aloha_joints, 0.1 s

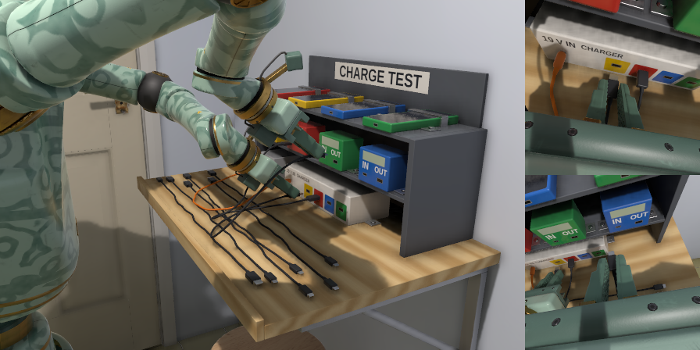R joints 135 46 -132 135 -160 77 83, 524 -205 170, 76 -1 -64, -1 -100 1, 11. L joints 83 6 -98 92 53 -100 -54, 578 -37 35, 77 0 -64, 0 -100 0, 15. Torso joints 276. Base. Camera 101 -855 372, 43 85 -30, 89 -45 -1
[1.455, 0.106, -1.705, 1.604, 0.928, -1.746, -0.939, 0.13, 2.358, 0.796, -2.306, 2.356, -2.801, 1.345, 1.456, 0.10, 0.276, 0.000, 0.000, 0.000]

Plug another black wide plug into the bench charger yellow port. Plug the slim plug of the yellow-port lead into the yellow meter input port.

[1.455, 0.108, -1.705, 1.601, 0.926, -1.741, -0.942, 0.00, 2.358, 0.796, -2.306, 2.356, -2.800, 1.345, 1.456, 0.00, 0.276, 0.000, 0.000, 0.000]
